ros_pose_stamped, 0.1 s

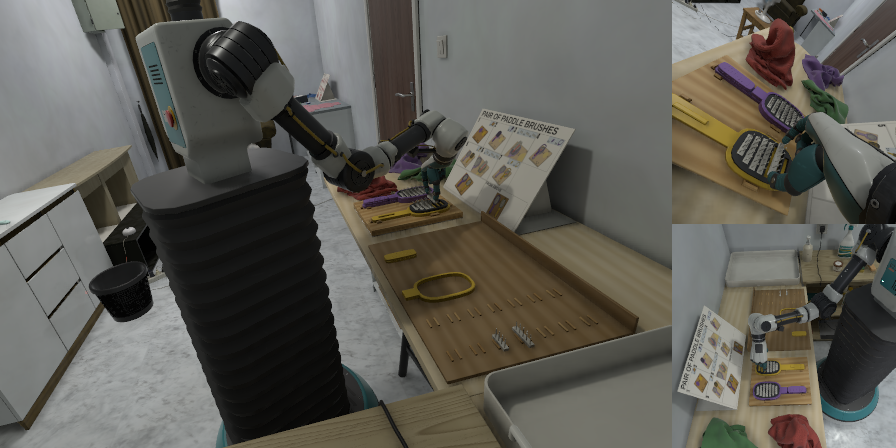R 562 -112 77, 0 0 -100, 43 90 0, 32, tips 15 14 124, 15 78 125, 6 45 63, -10 43 56, -22 41 50. Base. Camera -270 -858 525, 48 77 -42, 80 -58 -14
pose: {position: {x: 0.5621, y: -0.1120, z: 0.0767}, orientation: {x: -0.223, y: -0.975, z: -0.001, w: 0.002}}
gripper: {position: 0.0322}
thumb: {thumb_x: 0.0155, thumb_y: 0.0144, thumb_z: 0.1243}
index: {index_x: 0.0150, index_y: 0.0781, index_z: 0.1254}
middle: {middle_x: 0.0064, middle_y: 0.0452, middle_z: 0.0627}
ring: {ring_x: -0.0100, ring_y: 0.0434, ring_z: 0.0556}
little: {little_x: -0.0218, little_y: 0.0414, little_z: 0.0505}
base: {forward: 0.0000, left: 0.0000, turn_left: 0.000}

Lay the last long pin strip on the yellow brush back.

pose: {position: {x: 0.5620, y: -0.1121, z: 0.0725}, orientation: {x: -0.223, y: -0.975, z: -0.001, w: 0.001}}
gripper: {position: 0.0171}
thumb: {thumb_x: 0.0167, thumb_y: 0.0303, thumb_z: 0.1222}
index: {index_x: 0.0163, index_y: 0.0635, index_z: 0.1234}
middle: {middle_x: 0.0064, middle_y: 0.0452, middle_z: 0.0626}
ring: {ring_x: -0.0101, ring_y: 0.0436, ring_z: 0.0555}
little: {little_x: -0.0212, little_y: 0.0409, little_z: 0.0509}
base: {forward: -0.0001, left: -0.0001, turn_left: 0.000}
